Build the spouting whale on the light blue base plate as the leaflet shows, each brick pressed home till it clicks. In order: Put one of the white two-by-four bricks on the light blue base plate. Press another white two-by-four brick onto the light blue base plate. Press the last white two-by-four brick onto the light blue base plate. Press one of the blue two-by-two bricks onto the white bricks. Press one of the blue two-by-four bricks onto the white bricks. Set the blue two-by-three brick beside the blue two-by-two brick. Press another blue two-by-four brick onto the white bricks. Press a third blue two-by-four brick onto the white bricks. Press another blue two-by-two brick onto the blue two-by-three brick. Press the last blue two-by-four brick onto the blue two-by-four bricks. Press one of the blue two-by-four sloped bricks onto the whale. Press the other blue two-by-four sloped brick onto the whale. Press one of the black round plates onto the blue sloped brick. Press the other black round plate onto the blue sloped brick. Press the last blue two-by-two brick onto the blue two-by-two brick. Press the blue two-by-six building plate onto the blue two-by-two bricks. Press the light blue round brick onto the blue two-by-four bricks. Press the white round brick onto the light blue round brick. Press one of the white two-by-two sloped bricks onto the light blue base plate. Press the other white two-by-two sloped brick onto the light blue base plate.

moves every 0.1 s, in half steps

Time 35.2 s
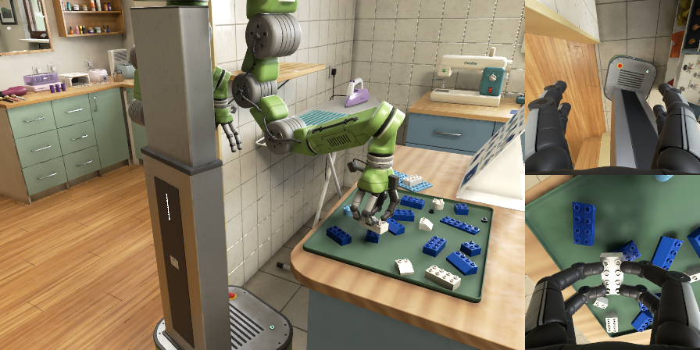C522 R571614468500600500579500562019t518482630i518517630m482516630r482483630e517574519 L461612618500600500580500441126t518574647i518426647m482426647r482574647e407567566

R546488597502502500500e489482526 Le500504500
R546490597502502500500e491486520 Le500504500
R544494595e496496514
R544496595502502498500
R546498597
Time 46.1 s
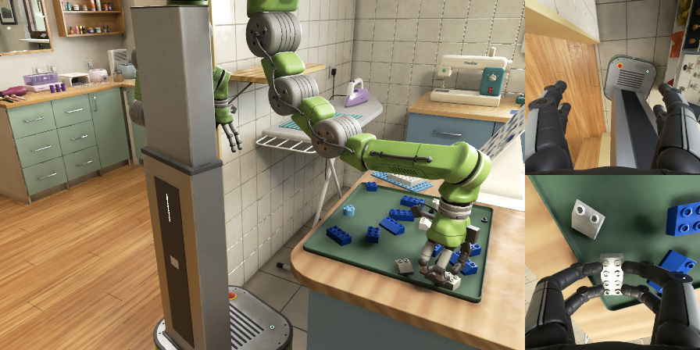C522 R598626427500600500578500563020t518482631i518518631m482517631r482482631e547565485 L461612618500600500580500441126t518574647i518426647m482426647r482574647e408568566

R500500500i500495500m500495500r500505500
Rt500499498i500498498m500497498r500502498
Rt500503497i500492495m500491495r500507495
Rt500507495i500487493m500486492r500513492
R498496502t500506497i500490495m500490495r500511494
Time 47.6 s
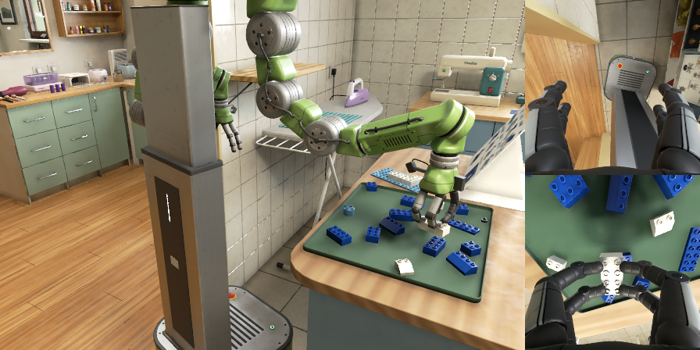C522 R604612461500600499579501561019t519481630i518517630m482516630r482483631e543570502 L461612618500600500580500441126t518574647i518426647m482426647r482574647e407568566

R519490607502502500500
R519492607502502500500
R519494607
R519494607502502500500
R519494609
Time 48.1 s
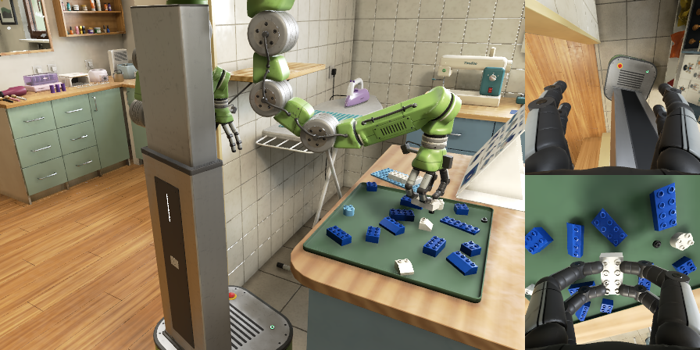C522 R609610487500600499580501560019t519481630i518517630m482516630r482483631e541571514 L461612618500600500580500441126t518574647i518426647m482426647r482574647e407568566

R519496607502502500500
R519498607i500487494m500488494r500515492
R517498606i500486493m500487493r500516491
R517498604500502500500
R519500607t499507496i500488493m500488494r500514492
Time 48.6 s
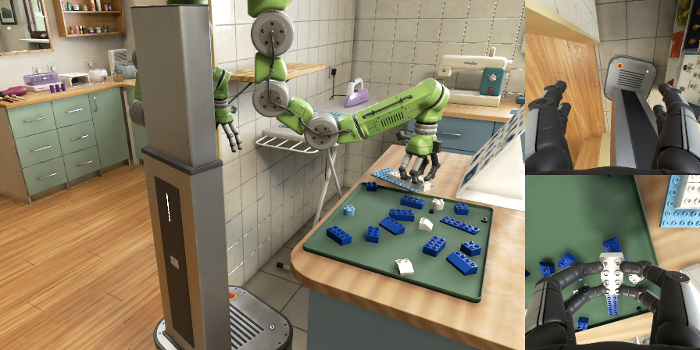C522 R615610519499600499581501558019t519482630i518517631m482516631r482483631e543572524 L461612618500600500580500441126t518574647i518426647m482426647r482574647e407568566

R519502607502502498500t499505497i500490494m500491495r500512493
R517502604t500506497i500488494m500489495r500513493
R517504604502502500500t500507496i500487493m500488493r500515491
R519506605t500508495i500486492m500486492r500516490
R519510605t500508496m500486493
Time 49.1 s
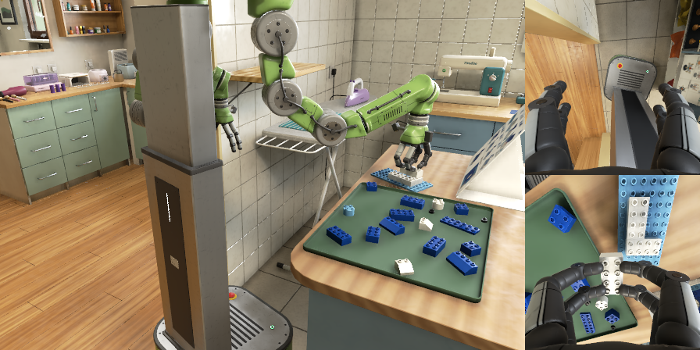C522 R621612548499600499582501557019t518482630i518517631m482516631r482483631e549573534 L461612618500600500580500441126t518574647i518426647m482426647r482574647e407568566

R517514604
R516518596502502498500
R514520586
R510520566502502498500
R507518544
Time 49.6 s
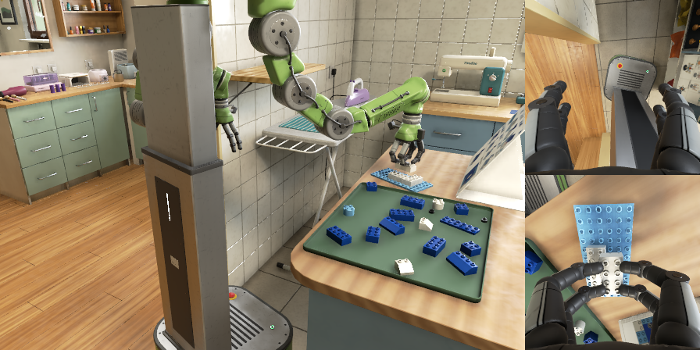C522 R625617572499600499583501556019t518482630i518517631m482516631r482483631e555571544 L461612618500600500580500441126t518574647i518426647m482426647r482574647e407568566

R503512520
Re500482502
R498498498t500507497i500488494m501489494r500514492
Rt500505497i501490495m501491495r501512493
hold
hold
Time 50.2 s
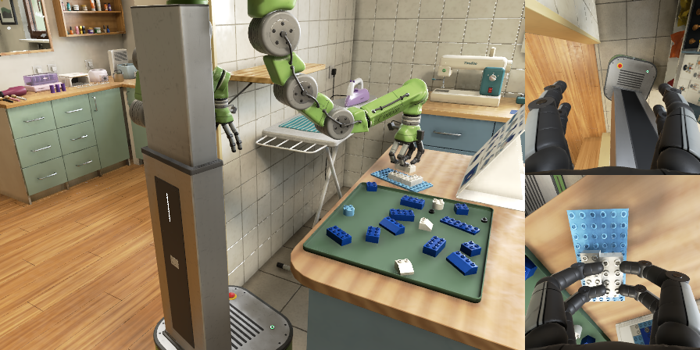C522 R626618573500600500583500556019t518482630i518517631m482516631r482483631e555571546 L461612618500600500580500441126t518574647i518426647m482426647r482574647e407568566

hold
R496498496
Re498482500
hold
Re500480502
Re500480502
hold
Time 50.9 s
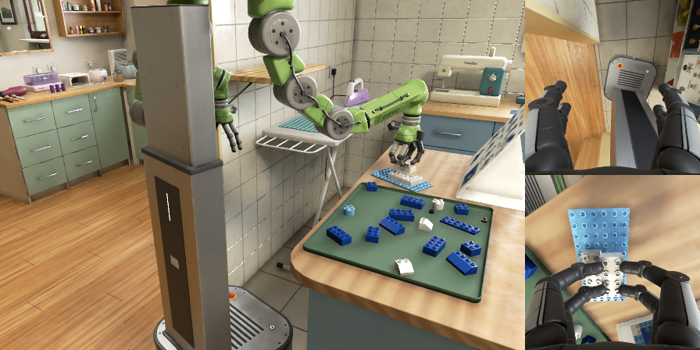C522 R626618573500600500583500556019t518482630i518517631m482516631r482483631e555572545 L461612618500600500580500441126t518574647i518426647m482426647r482574647e407568566

hold
R498510498
R498520496
R498522496
R498516498
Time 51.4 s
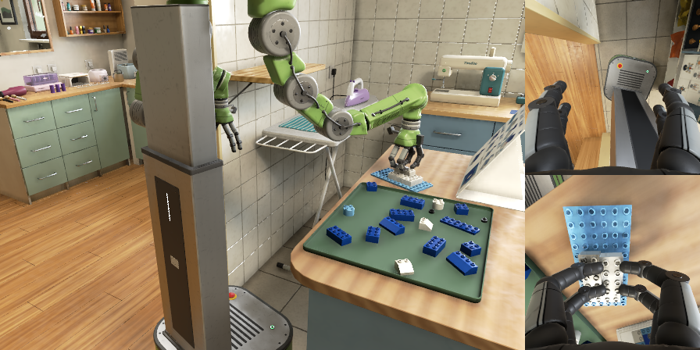C522 R626623572500600500583500556019t518482630i518517631m482516631r482483631e555572545 L461612618500600500580500441126t518574647i518426647m482426647r482574647e407568566

R498510498
R498506500
R496506498
R496506496
hold
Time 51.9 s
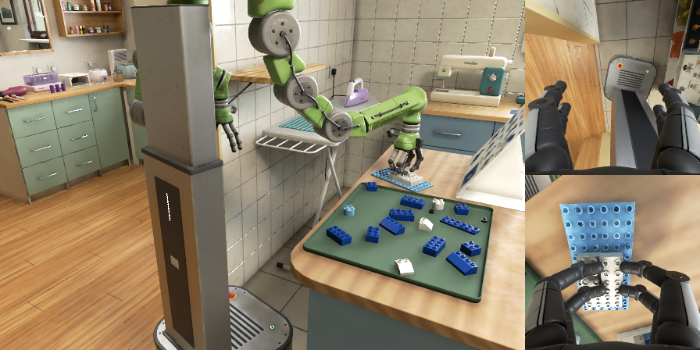C522 R625625572500600500583500556019t518482630i518517631m482516631r482483631e554573545 L461612618500600500580500441126t518574647i518426647m482426647r482574647e407568566

R496502500
R496502498
R498502498t500505498i501489494m501490495r501513492
Rt500506497i501487493m501488494r501514491
R500502500t500505498i500490495m500491496r500512494
Rt500502499i500496498m500497498r500504498
R498500500t500499500i500501500m500501500r500499500
Rt500498500
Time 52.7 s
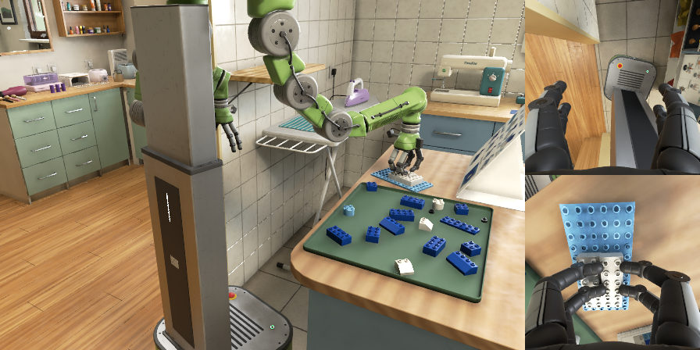C522 R625625572500600500583500556020t518481630i518517631m482516631r482483631e554573545 L461612618500600500580500441126t518574647i518426647m482426647r482574647e407568566

Rt500497500i500502500m500502500r500497500
Ri500503500m500503500
hold
Rr500498500
R498492498
R498488498t500504501i500497500m500497500r500502500
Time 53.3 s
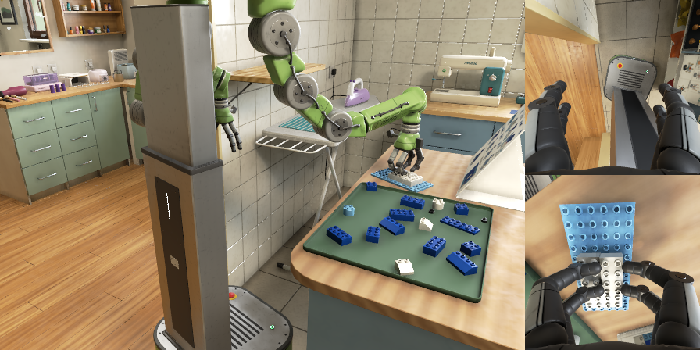C522 R625625572500600500583500556025t518479630i518520630m482519631r482480630e554573545 L461612618500600500580500441126t518574647i518426647m482426647r482574647e407568566

R500490498t500506501i500495500m500495500r500505500
R500496496m500495500
R500498496t500504500i500495500m500495500r500505500
Rt500503500i500495500m500495500r500505500
R498502500t500503500i500495500r500505500
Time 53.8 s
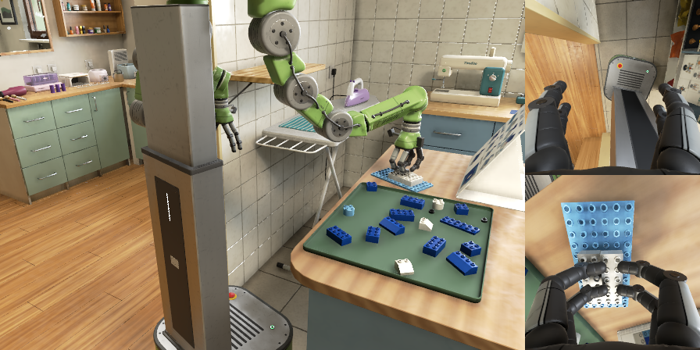C522 R626624571500600500583500556012t518486631i518513631m482512631r482486630e554573544 L461612618500600500580500441126t518574647i518426647m482426647r482574647e407568566

R498506500t500504500r500504500
R498512500t500501499i500497499m500497499r500503499
R498520498t500507495i500487492m500486492r500513492
R496528498t500513491i500479485m500479485r500521486
R496532498t500512493i500481487m500481487r500519487
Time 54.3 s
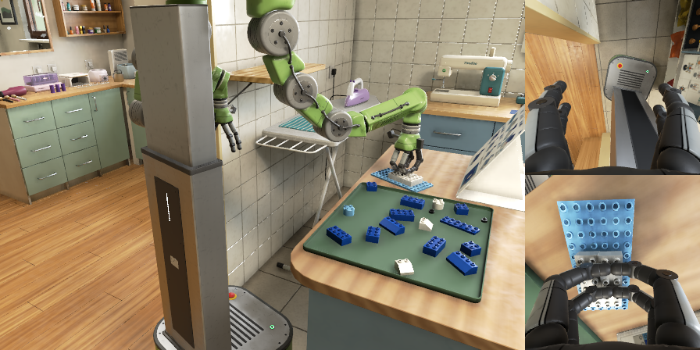C522 R626626572501600500583499556000t518493626i518504626m482506627r482493627e554573544 L460612618500600500580500441126t518574647i518426647m482426647r482574647e407568566

R496538500t500508497i500487493m500485491r500516491
R496542498t500506499i500490495m500488495r500512495
R496552498t500505499i500492496m500490496r500510496
R496560498t500504500i500494498m500492497r500508497
R496562498t500503501i500495499m500494498r500507499
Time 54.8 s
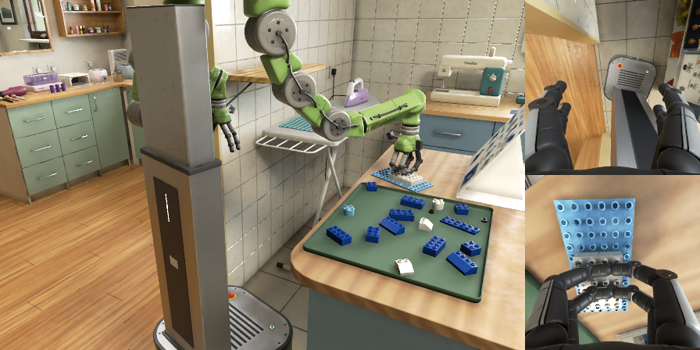C522 R626626572503600501583497556000t518492625i518504625m482505626r482494625e555573544 L459612618501600500580500441126t518574647i518426647m482426647r482574647e407568566

R496556498r500508499
R496524496t500505501i500493498m500491497r500510498
R496488498i500492498
R496480498t500500501i500498499m500496499r500504499
R498480498t500492502i500509502m500508501r500492502
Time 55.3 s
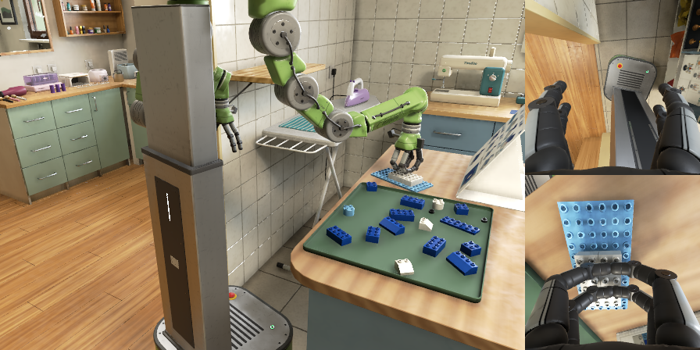C522 R626625572500600500583500556000t518493628i518504628m482506628r482494628e555573545 L462612619500600500581500441126t518574647i518426647m482426647r482574647e408569566

R494486498t500486504i500517503m500515502r500485503
Rt500487503i500516503m500515502r500485502
Rm500510502
Rr500496501
Rt500500499
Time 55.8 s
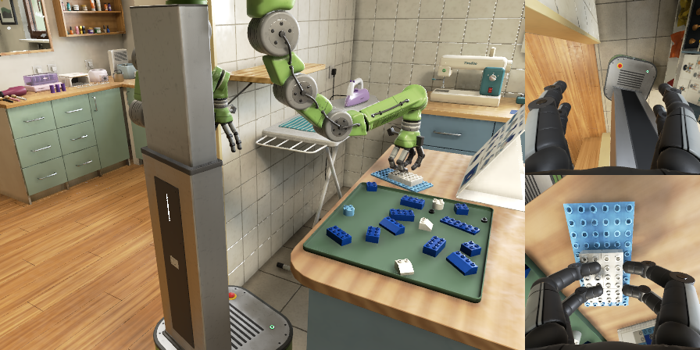C522 R626623572500600500583500556028t518478631i518521631m482521630r482479630e555573544 L461612618500600500580500441126t518574647i518426647m482426647r482574647e407568566

hold
hold
R498498500
hold
hold
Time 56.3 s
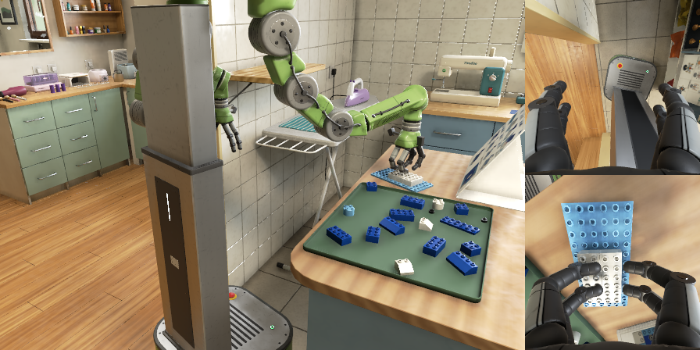C522 R626623572500600500583500556027t518478630i518522631m482522631r482478631e555573545 L461612618500600500580500441126t518574647i518426647m482426647r482574647e407568566

hold
R502490490500488500500
R505482476500478500500
R507480456500474500500
R512482436500474500500
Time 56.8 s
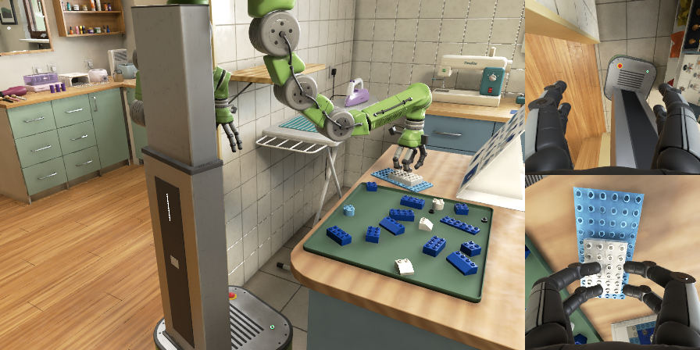C522 R627620567500600500575500567027t518478630i518522631m482522631r482478631e555572543 L461612618500600500580500441126t518574647i518426647m482426647r482574647e407568566

R518484420500476500500
R520488410498476500500
R520490408498474500500
R520492406500474500500
R520494406500474500500
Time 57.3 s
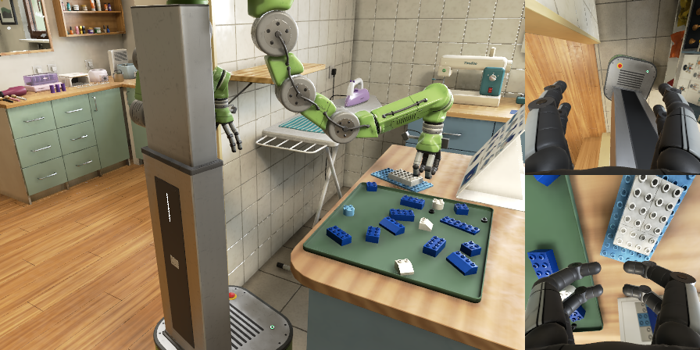C522 R633618543500600500556500583027t518478630i518522631m482522631r482478631e558571533 L461612618500600500580500441126t518574647i518426647m482426647r482574647e407568566

R520496406498474500500
R520500406498474500500
R520502408500476500500
R518506412500476498500
R518510420498476498500
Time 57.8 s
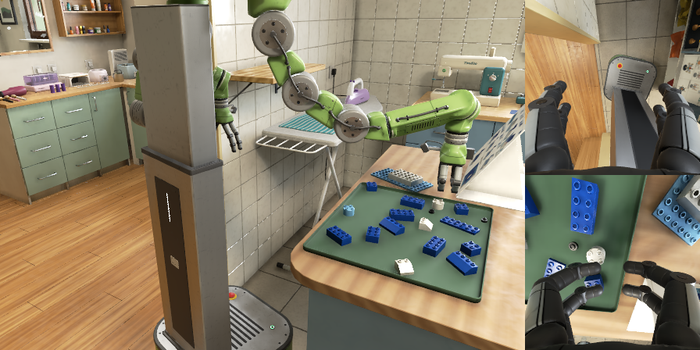C522 R639618517500600501535500594027t518478630i518522631m482522631r482478631e563567523 L461612618500600500580500441126t518574647i518426647m482426647r482574647e407568566

R512512440498478500500
R507512460498482500500
R503508480500490498500
hold
hold
